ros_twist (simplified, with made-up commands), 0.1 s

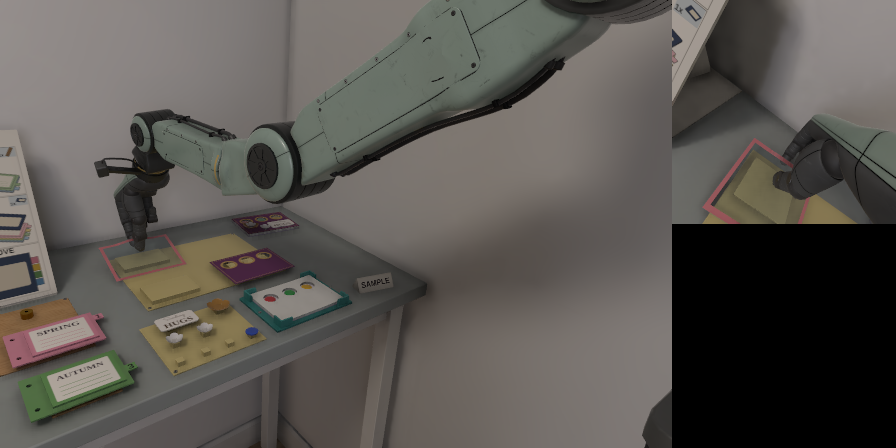R 829 156 38, -13 -1 -99, 99 6 -13, 1, tips 20 47 149, 20 82 151, 8 52 90, -13 48 79. Base. Camera -110 393 461, 72 -58 -37, -60 -80 8

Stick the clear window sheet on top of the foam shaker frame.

twist: {linear: {x: 0.000, y: 0.000, z: 0.000}, angular: {x: 0.00, y: 0.00, z: 0.00}}
gripper: {position: 0.000}
thumb: {thumb_x: -0.009, thumb_y: 0.017, thumb_z: 0.000}
index: {index_x: 0.000, index_y: 0.000, index_z: 0.000}
middle: {middle_x: 0.000, middle_y: 0.000, middle_z: 0.000}
ring: {ring_x: 0.000, ring_y: 0.000, ring_z: 0.000}
cmd_vel: {linear: {x: 0.000, y: 0.000}, angular: {z: 0.00}}
